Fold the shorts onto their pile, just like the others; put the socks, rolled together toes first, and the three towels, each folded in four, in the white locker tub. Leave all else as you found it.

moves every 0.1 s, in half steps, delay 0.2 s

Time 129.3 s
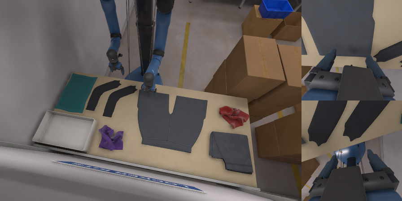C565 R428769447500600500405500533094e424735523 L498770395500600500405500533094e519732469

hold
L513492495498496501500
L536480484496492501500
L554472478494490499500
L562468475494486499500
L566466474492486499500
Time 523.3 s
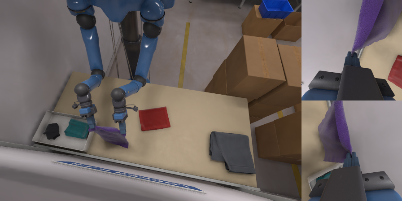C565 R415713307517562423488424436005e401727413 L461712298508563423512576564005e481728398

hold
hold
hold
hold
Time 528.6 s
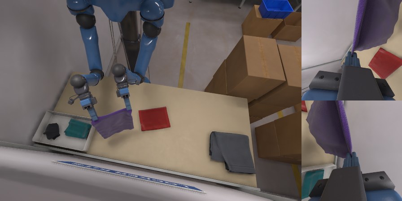C565 R421701316530561427518421441005e400725412 L469700332521561423482579558005e478733411

B466470500
B469472500
B475477500
B484485500
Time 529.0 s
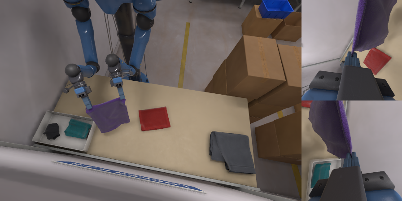C565 R409699335531560426518420442005e391725427 L457699350521560423483580558005e468733426

B493493500
hold
hold
hold
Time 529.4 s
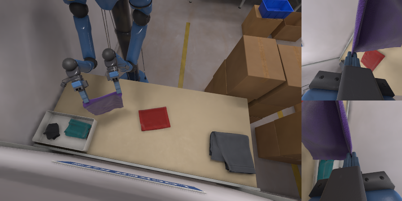C565 R405700342531560426518420442005e385725437 L452699357521560423483580558005e462733436

R500498503
L498496507
hold
hold
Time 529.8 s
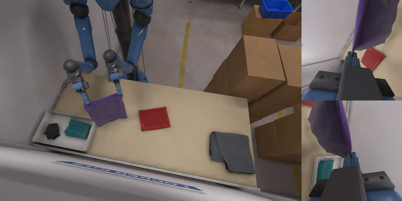C565 R406700341531561427518421442005e385725436 L454700356521561423483580558005e462733435

hold
hold
hold
hold
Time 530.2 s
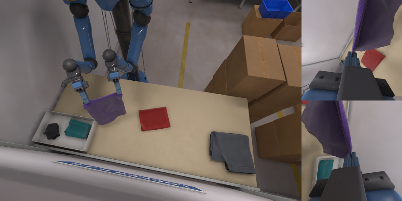C565 R406700341531561427518421442005e385725437 L453700357521560423483580558005e462733435

hold
hold
hold
hold
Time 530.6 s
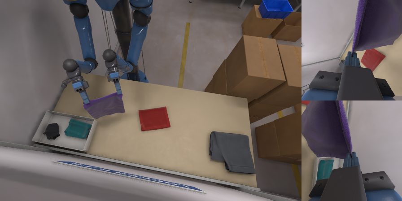C565 R406700341531560427518420442005e385725436 L453700357521560423483580558005e462733435

hold
R499514506501500502500 L501514504501500502500
R497528510502500503500 L502530509502498503500
R497532512504500502500 L501536512502498503500
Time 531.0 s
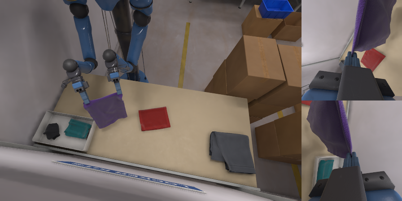C565 R406700341531561427518421442005e385725436 L453700356521561423483580558005e462733435

R495532514504500502500 L501534514505500503500
R495534517505500503500 L499534518507500502500
R495534519507502502500 L498534520507500502500
R493532523507502502500 L496532524507500502500
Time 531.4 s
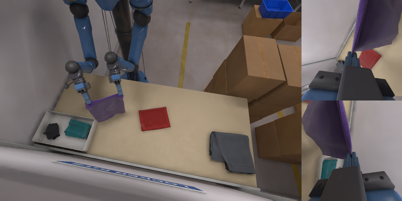C565 R405708344530563429519423439005e385728440 L453708359520563425481577561005e465737440

R492532529507500502500 L493532531507500502500
R489532534507500502500 L491532535507500502500
R487532538507500502500 L490532539507500502500
R485532540507500502500 L488530543507500502500
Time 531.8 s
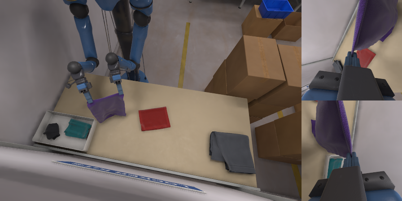C565 R404715350529567432520426435005e384732445 L452715365518567428480574564004e468739446

R485530542508500504500 L486530544507500502500
R483530544508500504500 L486532544510500503500
R483532544507500502500 L486532544510500503500
R485534542507500502500 L486532544507498502500
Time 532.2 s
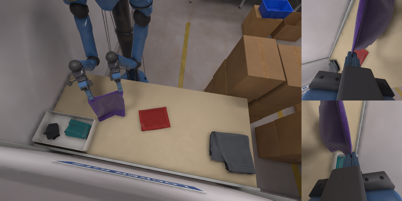C565 R401722359527571435521430432005e383736453 L449722374517571432479570568004e470742453

R485534542508500504500 L488534543507498502500
R485534542508500504500 L488534543508500501500
R486532541507500502500 L488532543508500501500
R487532538507500502500 L489532541507500502500
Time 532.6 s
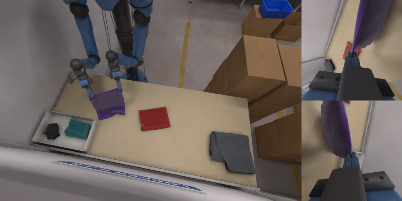C565 R398730368526575439522434428005e382740461 L446730383516575436477566571004e473744460

R487532538507500502500 L488532540507500502500
R487532538505500503500 L488532540507500502500
R487530538505500503500 L490532539507500502500
R488530537507500502500 L490530539508500504500
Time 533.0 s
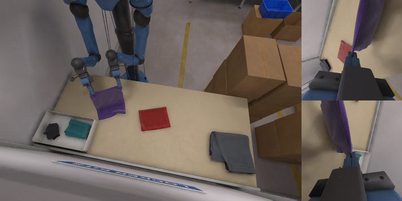C565 R395737377525578443523438425005e381743470 L443737392516578439477563574004e477746466

R487528535507500502500 L488530537508500504500
R487528533507500502500 L489530534507500502500
R489528531507500502500 L490528533507500502500
R491526530507500502500 L492526532507500502500
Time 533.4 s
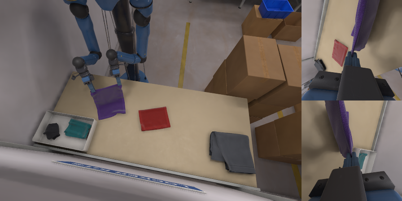C565 R392744385524581446524442423005e381745478 L441744400514581443475559577004e481746471

R489526529505502503500 L492526532506500501500
R491524527505502503500 L492526529506500501500
R493520523504500502500 L494522525507500502500
R495512514 L497512515
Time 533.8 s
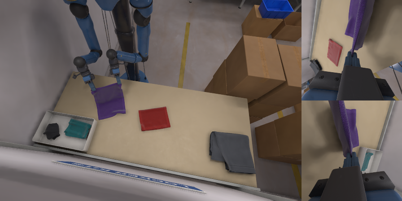C565 R390750391522584450525445420005e381746485 L439750406513583446475555579004e485747474

hold
L501502502502500499500
R499500498 L500500500
hold
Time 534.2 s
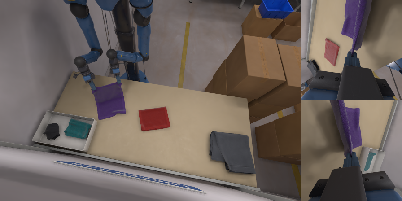C565 R390752394522584451525446419005e381747489 L438752409512584448474553581004e487747475

hold
hold
L501500502
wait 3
R499504493507502502500 L503504490506502501500
R500508484511502504500 L502508480510502503500
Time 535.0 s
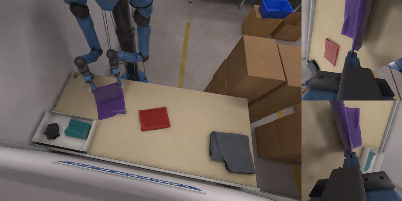C565 R390752394522584451525446419005e381747489 L438752409512585448475553581004e487747475

R500510477511502504500 L503508475511502504500
R499512476512502503500 L502510473511502504500
R499512476512502503500 L502512473512502503500
R500512477511502504500 L502512473512502503500
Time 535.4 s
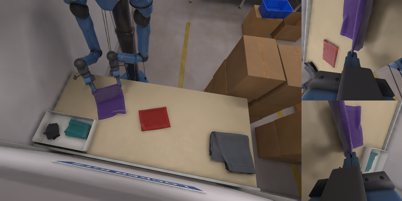C565 R390754391520587456525452416005e381746484 L438753405510588453475548584004e485747473

R500512477511502504500 L502514473512502503500
R499514476514504505500 L502516473512502503500
R500516474514504505500 L502516470514502505500
R500516474512502503500 L504518469514502505500
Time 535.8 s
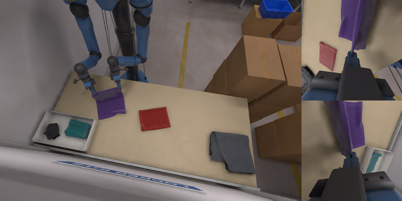C565 R390756386518591464525460412005e381744475 L438757399507592461475540588004e482746469

R500518474512502503500 L504518469512502503500
R502518473511502504500 L504518469512502503500
R502520473511502504500 L504518469512502503500
R502520473512502503500 L507520469512502503500
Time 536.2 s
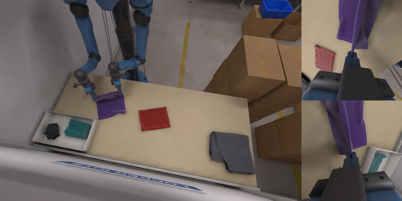C565 R390760380515595473524470408005e382742466 L439761393504595470476530592005e479746464

R502522473512502503500 L505522468512504503500
R502522473511504504500 L505524468512502503500
R503524475511504504500 L505524471512502503500
R503524478512502503500 L506524472511502504500
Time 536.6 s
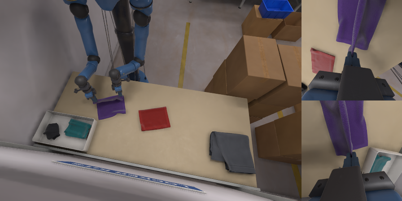C565 R391765374512598482523479405005e382739458 L440765386501598479477521595005e477744458

R503524478512502503500 L506526472511502504500
R503526478511502504500 L505526474511502501500
R501526479511502504500 L506528475511502501500
R502528480511502504500 L506528475511502501500
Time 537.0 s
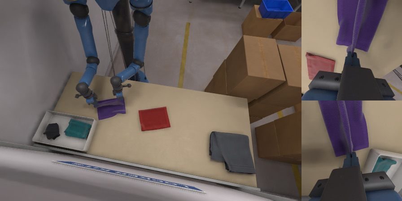C565 R391771368510599491522489403005e383735450 L441771379498599488478511597005e476743452

R502528480510502503500 L504528476511502501500
R502528483510502503500 L504528479510502503500
R502528486510502503500 L504528482510502503500
R502526486510500503500 L504528482510500503500
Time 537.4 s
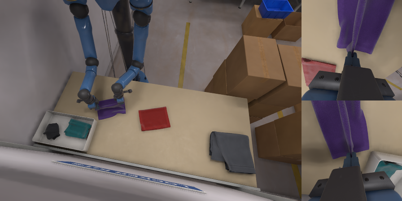C565 R392777363507600499520497402005e384730443 L441777374497600497479503598005e474741446

R502526486510500503500 L505528486510500503500
R501526489510502503500 L505528486510502503500
R501526492508502501500 L504526489510502503500
R501526492508500501500 L503526490508500501500
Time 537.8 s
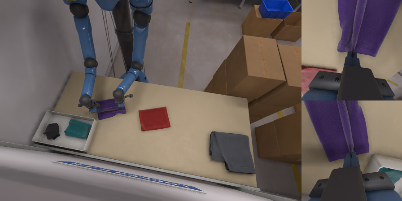C565 R393784360506600507520505402005e385724436 L442784370495600504480495598005e474739441

R499524493507500502500 L502526493508500501500
R501522494507500502500 L503522495508500501500
L502512496
R500502500 L502504499
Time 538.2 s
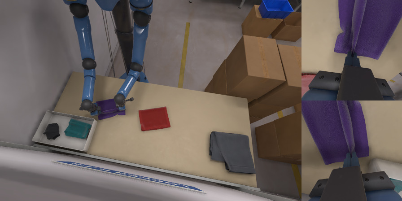C565 R393790358505599513519512403005e386718429 L443790368494599511481488597005e473737437

hold
hold
R499502498500500500511 L500504497500500500512
R499504493500500500523 L502506493500500500524
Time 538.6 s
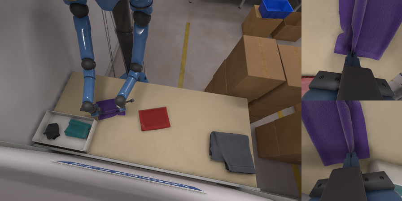C565 R393791358504599515519514403005e386715427 L443791368494599513481486597005e473736435

R501504489497500500500 L504504489496500498500
R503504488493500501520 L502504486493500498521
R503504485489500499500 L502504486490500497500
R503502485488500497500 L503502485488500497500
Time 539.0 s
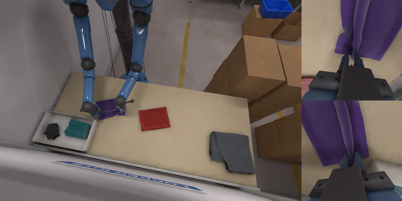C565 R393792357505599514519513403028e386714426 L443792366494599511481488597027e473736435

R505500483488500497500 L504500482486500498500
R505500481488500497500 L502498480486500498500
R504498479485500497500 L505498481488500497500
R502494480486500498500 L504496482488500497500
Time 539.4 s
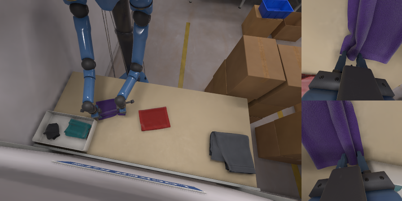C565 R394793353506600505519504402034e386716428 L444793363496600503481496598034e473737436

R503488485489500499500 L502486483488500497500
R503478488490500497506 L503476488489500499506
R502464496490500497500 L502464496492500499500
R500450503492500499511 L500452503492500499511
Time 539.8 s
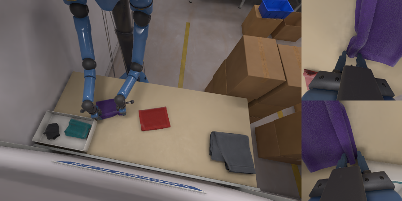C565 R395792349508600495519494402034e386719430 L444792358498600493481506598034e474737437

R497440512492500499500 L497442512490500497500
R496436524492500499505 L496436524492500496505
R495440529493500498500 L495436526493500498500
R494446525496500498500 L495446526
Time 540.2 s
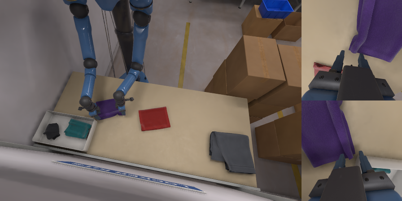C565 R395781349509599488519487403045e385724436 L445782359499599486481514597045e474738440

R497468515 L497470515
L500490503500500500500
L500500497
hold
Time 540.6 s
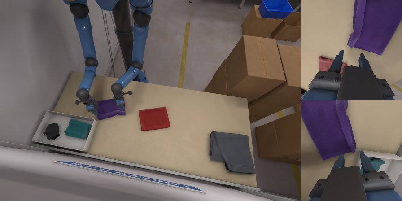C565 R394770354510598484519482403050e384729441 L444770364500598483481517597050e474740443

hold
hold
R498498501 L500498503
R498498501 L497498502
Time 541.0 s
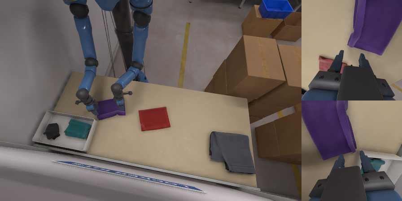C565 R394770354510598485519483403050e384729441 L444770363500598483481517597050e474740443

hold
L500500500
hold
hold
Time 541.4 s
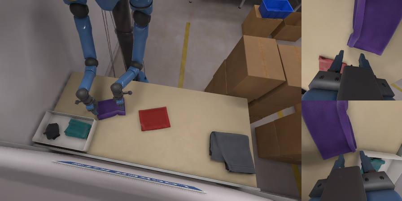C565 R393770354510598485519483403050e384729441 L443770364500598483481517597050e473740443

R502510509501500502494 L492508506503500500494
R504520515505500503500 L481520512504500499500
R506524518507500505493 L478524514507500499493
R506526518507500505500 L478528514507500499493
R506532518507500505500 L480530513507500499500
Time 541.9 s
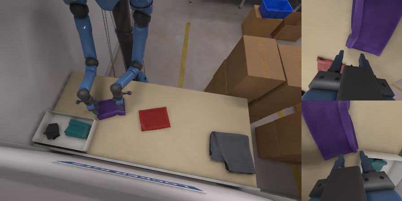C565 R394773356509599486519485403050e385729442 L441772365500599484481515597045e473740443

R507532515507500505493 L481532512508500501493
R504534512508500507500 L483534511508500501500
R503536510509500505493 L487536510510500500493
R503534508508500504500 L492536506510500500500
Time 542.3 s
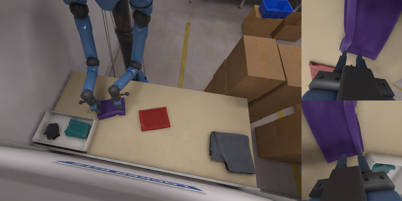C565 R395779360505600491519491402035e386730444 L437779368500600491481509598031e471739443

R501534504505500503493 L495534504507498499493
R500534503502500503500 L498534501
R501532502501500502493 L500532500500500500493
R501530502 L501530502
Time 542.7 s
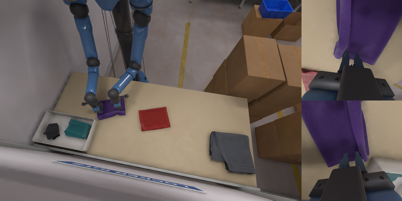C565 R396787361501600497520497402021e387729442 L435787369501600497480503598017e470738442

R500526500 L500526500500500500507
R499516496 L501514494
R501504492500500500512 L501504492498500501516
R501500489 L503502490
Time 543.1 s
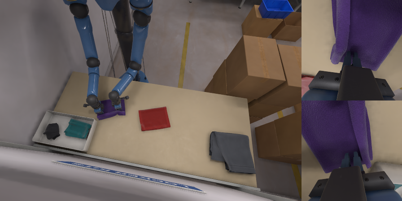C565 R396794361500600498520498402014e387729442 L435794369501600498480502598010e470739442

R503500488498500501521 L503502490500500500510
R501502489 L503502488
R503502490500500500510 L503502490500500500510
R501500489 L503502490500500500500
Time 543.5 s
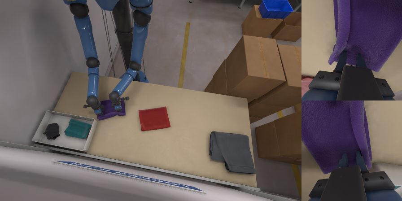C565 R396794359500600498520498402035e388727439 L435794367500600497480503598035e470738441

R503502490500500500509 L503502490500500500509
R501502489 L503502488500500500500
R503502490500500500509 L503502490500500500510
R503500488 L503500488500500500500
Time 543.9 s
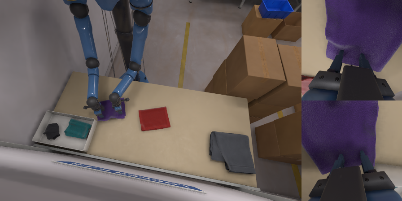C565 R397794357500600498520498402053e388725437 L435794365500600497480503598053e470737439

R501502489499500498510 L503502490500500500509
R501500489 L503502490
R501500492500500500509 L503502490500500500509
R503500488 L503500488
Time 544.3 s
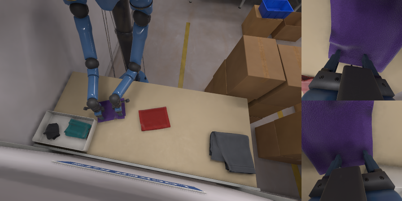C565 R397795355500600497520497402071e388723435 L436794363500600498480502598072e470736437

R503502488500500500509 L503502488500500500509
R503500488 L503502488
R501500492 L501502492
R501500494 L501500494499500498500
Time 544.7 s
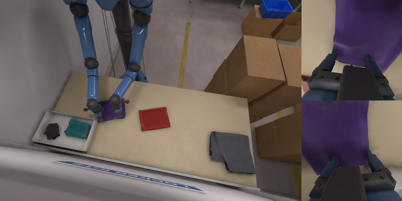C565 R398794353500600498520498402090e389720432 L436794361500600498480502598090e469735435

hold
hold
hold
R502496499 L502496499
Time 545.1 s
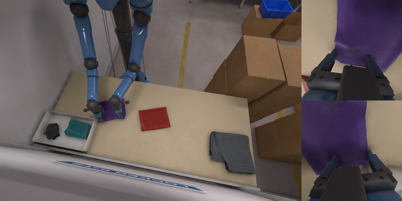C565 R398794351500600498520498402090e389719430 L437794360501600498480502598090e469734434

R500488500 L502488499
R500474500 L500474500
R500460500 L500460500
R499446506 L498446504
R497438510 L496436508
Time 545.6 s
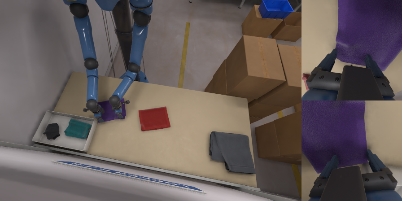C565 R398791351500600497520497402089e389720431 L437791359501600498480502598090e469734434

R496438511 L496438511
R496446511 L497446512
R498470507 L499468508
R500490503
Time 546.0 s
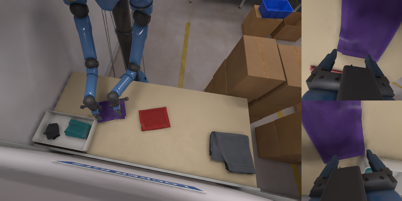C565 R397779353500600497520497402089e389722434 L436779361500600497480503598090e469734434

hold
hold
hold
hold
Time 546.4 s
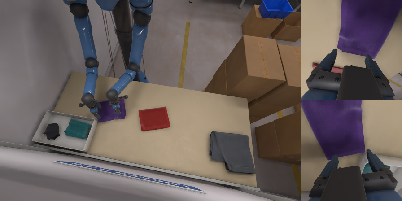C565 R397775354500600497520497402089e388723434 L436775362501600498480502598090e468734434

R496500511499510498500 L495500494501510502500
R490502520499520498500 L493500488501520502500
R488504524500526497500 L492502486501526502500
R490502526499526496497 L490504485502528503497
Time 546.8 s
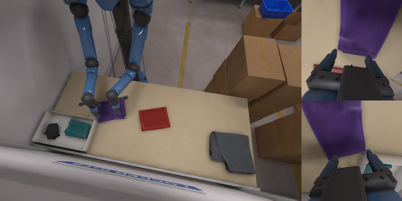C565 R396775355501600497514497401089e388724435 L435775361500600498485502599090e468734433

R491502527499528496500 L489502483502528503500
R494504528499530498500 L489502486502528503500
R495504526499530498500 L489502486502530503500
R497504528499530496500 L489502486502532503500
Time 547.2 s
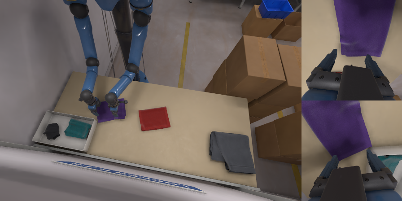C565 R394775361503600496493496400086e386729441 L433776357498600500507500600090e467731429

R498504530499532496500 L487504487501532504500
R499506528498534497500 L487506487501534504500
R501506527498534497500 L489506489502534503500
R504506528499534496497 L488504491502534503500
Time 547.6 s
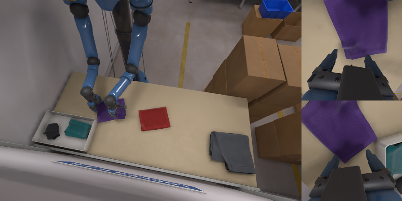C565 R394776367504600494469495405086e385733448 L430777354495600503531499595087e465728425

R508506527499536496500 L488504494502536503497
R510506525499536496500 L486504495502536503500
R513506526499536496500 L488506497502534503500
R514508525498534497500 L486508498502534503500
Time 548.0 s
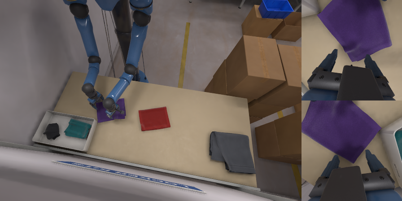C565 R395778373505599491444495417083e385737455 L428778352494600507556498583087e464725422

R517508522498534497500 L484508500502534503500
R520508522499534496500 L486508501502534503500
R522508518498532494500 L486508501502534503500
R524510517498532497500 L486508501502532503500
